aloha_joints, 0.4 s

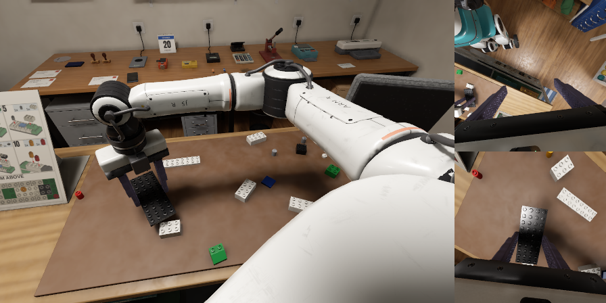R joints 82 30 -86 89 -97 90 66, 502 -136 922, 1 0 -100, -14 -99 0, 62. L joints 2 132 25 95 137 -106 21, 332 376 1275, 0 0 -100, 0 100 0, 128. Torso joints 398. Base. Head -43 43. Camera 131 -56 1372, 54 -50 -68, -68 -73 0
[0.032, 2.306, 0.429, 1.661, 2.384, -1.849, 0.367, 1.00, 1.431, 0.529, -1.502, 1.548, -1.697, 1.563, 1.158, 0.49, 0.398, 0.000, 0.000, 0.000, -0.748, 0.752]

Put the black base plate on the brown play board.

[0.032, 2.306, 0.429, 1.662, 2.384, -1.849, 0.368, 1.00, 1.430, 0.611, -1.508, 1.583, -1.692, 1.550, 0.816, 0.41, 0.398, 0.000, 0.000, 0.000, -0.748, 0.752]
